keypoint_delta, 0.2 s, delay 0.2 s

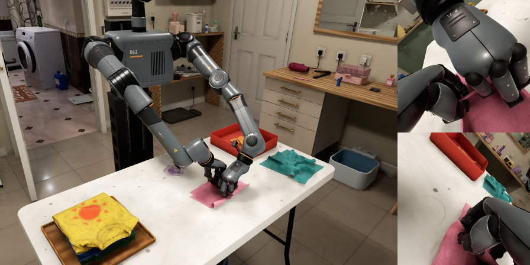R 88 718 1036, 5 100 -4, 73 -1 69, 0, tips 18 43 120, 25 60 124, 6 59 123, -13 40 61. L 138 719 971, -3 100 1, 73 1 69, 1, tips 17 -43 120, 25 -61 123, 6 -60 122, -13 -40 59. Base. Camera 735, 2 43 90, 100 -4 0

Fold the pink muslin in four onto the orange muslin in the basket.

R500502499504500504497500498t501510497i499491498m500493498r500501497 L501501499495501497501501503t502492497i499507498m500505498r500499498 B500500500
